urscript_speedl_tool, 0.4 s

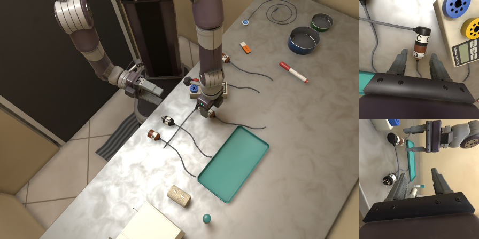R -145 851 486, 88 16 -45, 20 -98 3, 58. L 42 921 465, -1 100 0, 64 0 77, 54. Camera 975, -7 91 42, 100 8 0

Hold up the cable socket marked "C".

speedl(in_tool([0.000, 0.000, 0.001, 0.00, 0.00, 0.00]), a=5) # right
rq_move(98) # right
speedl(in_tool([-0.001, -0.001, 0.073, 0.00, 0.00, 0.00]), a=5) # left
rq_move(109) # left
